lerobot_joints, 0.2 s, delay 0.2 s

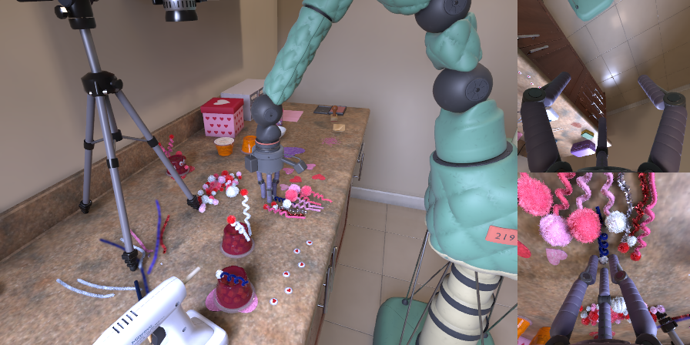R joints 66 5 32 94 -16 31 11, 210 -605 13, 0 0 -100, 91 41 0, 20. L joints -34 29 8 83 -17 72 41, 492 -63 292, 0 0 -100, 0 100 0, 102. Torso joints 295. Camera 877 -346 482, -80 -35 -48, -38 93 -4
{"right_j1.pos": 66.5, "right_j2.pos": 5.4, "right_j3.pos": 32.3, "right_j4.pos": 93.9, "right_j5.pos": -15.6, "right_j6.pos": 30.9, "right_j7.pos": 11.3, "right_grip.pos": 20, "left_j1.pos": -34.0, "left_j2.pos": 29.4, "left_j3.pos": 8.5, "left_j4.pos": 82.7, "left_j5.pos": -17.4, "left_j6.pos": 71.7, "left_j7.pos": 41.3, "left_grip.pos": 100, "t1.pos": 295.3}

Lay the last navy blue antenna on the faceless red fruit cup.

{"right_j1.pos": 66.4, "right_j2.pos": 5.4, "right_j3.pos": 32.2, "right_j4.pos": 93.9, "right_j5.pos": -15.7, "right_j6.pos": 31.0, "right_j7.pos": 11.4, "right_grip.pos": 15, "left_j1.pos": -34.1, "left_j2.pos": 29.4, "left_j3.pos": 8.5, "left_j4.pos": 82.7, "left_j5.pos": -17.4, "left_j6.pos": 71.7, "left_j7.pos": 41.3, "left_grip.pos": 100, "t1.pos": 295.3}
